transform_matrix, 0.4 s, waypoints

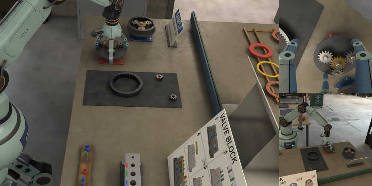R 447 353 928, 0 -2 -100, 16 99 -2, 142, tips 0 -82 147, 71 41 147, -71 41 146. Base. Camera 265 -963 1893, 18 71 -68, 98 -19 7
matrix: -0.987 0.163 0.000 0.447 0.163 0.986 -0.015 0.353 -0.003 -0.015 -1.000 0.928; gripper: 0.142; thumb: 0.000 -0.082 0.147; index: 0.071 0.041 0.147; middle: -0.071 0.041 0.146
base: 0.000 0.000 0.000

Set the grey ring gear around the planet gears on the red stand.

matrix: -0.987 0.163 0.001 0.455 0.163 0.987 -0.015 0.318 -0.003 -0.015 -1.000 0.971
